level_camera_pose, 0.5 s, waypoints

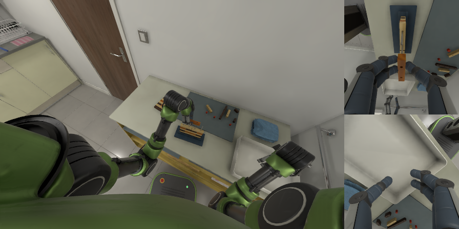R 498 645 127, 0 100 0, -93 0 -36, 35, tips 0 -27 146, 12 25 147, -12 25 147. L 107 582 339, 28 95 -14, 43 0 90, 12, tips 0 15 146, 12 -15 147, -12 -13 147. Base. Camera 801, 0 84 54, 100 0 0
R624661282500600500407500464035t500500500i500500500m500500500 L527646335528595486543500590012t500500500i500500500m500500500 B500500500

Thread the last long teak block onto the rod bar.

Ri500501500 L527648335529595486543500590000t500495498i500503499m500506498
